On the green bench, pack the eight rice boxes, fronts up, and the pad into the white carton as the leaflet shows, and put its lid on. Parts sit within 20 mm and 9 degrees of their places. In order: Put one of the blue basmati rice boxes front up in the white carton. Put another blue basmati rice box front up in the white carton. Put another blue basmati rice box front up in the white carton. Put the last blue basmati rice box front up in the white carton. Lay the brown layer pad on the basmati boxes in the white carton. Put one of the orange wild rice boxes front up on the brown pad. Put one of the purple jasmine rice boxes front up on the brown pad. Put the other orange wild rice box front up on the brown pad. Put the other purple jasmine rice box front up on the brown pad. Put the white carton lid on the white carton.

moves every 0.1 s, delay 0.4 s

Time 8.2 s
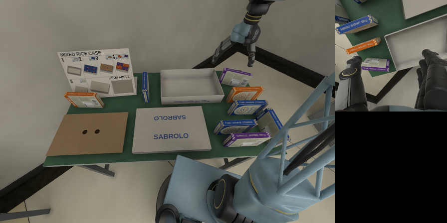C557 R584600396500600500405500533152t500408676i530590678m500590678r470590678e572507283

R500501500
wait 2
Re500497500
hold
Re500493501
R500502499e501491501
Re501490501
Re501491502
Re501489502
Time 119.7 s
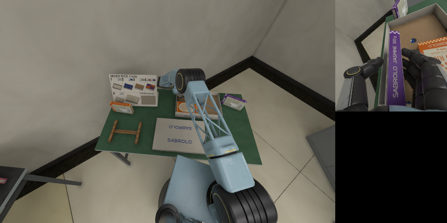C557 R547720451583553515490542410045t500465675i530534678m500534678r470534678e525607362

Rr500508500
hold
R501501500500500502500e509494501
R502500497500496510500e527472502
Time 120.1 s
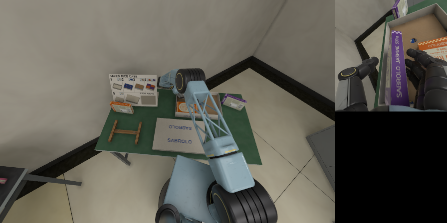C557 R547720451583553515490542410070t500452676i530549677m500546678r470547678e525607362

R503498494501492518500r500499500
R503497492502489523500r500498500
R501498491503489524500i500498500r500497500
R501499492502489525500r500497500
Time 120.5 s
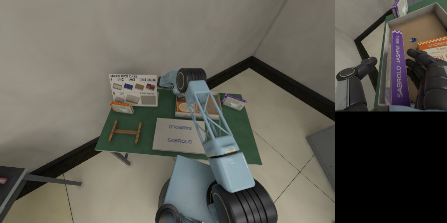C557 R547720451582555516490541410075t500450675i530549678m500548678r470553678e527607362

R502500492502489525500i500497501r500497500e556457487
R503500491502488525500
R503502490501488525500i500496501
R502503490501488525500
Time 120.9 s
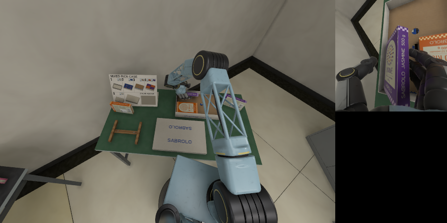C557 R547720448558576530491542410075t500450675i530551678m500548678r470551678e543586360

R502505489502489523500i500496500
R502509486501492515500
R499512485500496507500i500496499
R498510488m500499500
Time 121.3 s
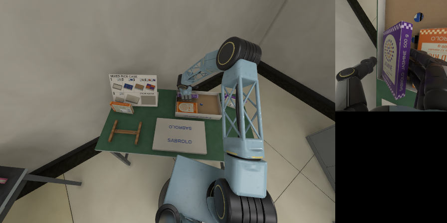C557 R547720445524589539491542410075t500450675i530550679m500549678r470549678e564572355

R499506491
R501502492
R500501492i500499499
R500500495i500499500
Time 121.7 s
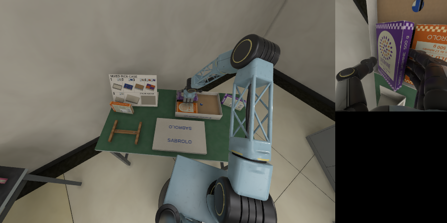C557 R546724439504591542492542410076t500450675i530548678m500549678r470549678e576568352

R500501498i500501500
R501502505
R501502511i500502500
R501501514e503505502
